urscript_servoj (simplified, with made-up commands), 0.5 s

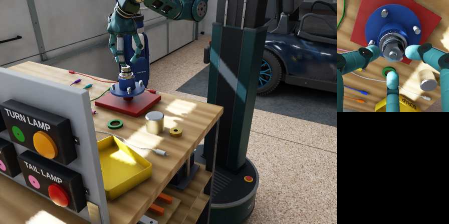R joints 1 19 96 -40 -102 -115, 492 -76 1009, 0 0 -100, -19 98 0, 40, tips 0 -28 153, 24 14 152, -24 14 152. Torso joints 835. Base. Camera 1040 665 1308, -63 -61 -49, -70 72 0
servoj([0.0148, 0.3386, 1.6734, -0.7022, -1.7807, -2.0069])
rq_move(187)
set_thumb([0.000, -0.028, 0.153])
set_index([0.024, 0.014, 0.152])
set_middle([-0.024, 0.014, 0.152])
set_torso([0.835])
set_base([0.000, 0.000, 0.0000])

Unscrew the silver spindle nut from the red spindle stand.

servoj([0.0170, 0.3097, 1.6349, -0.6809, -1.6993, -2.0016])
rq_move(210)
set_thumb([0.000, -0.022, 0.153])
set_index([0.020, 0.012, 0.152])
set_middle([-0.020, 0.011, 0.152])
set_base([0.000, 0.000, 0.0001])
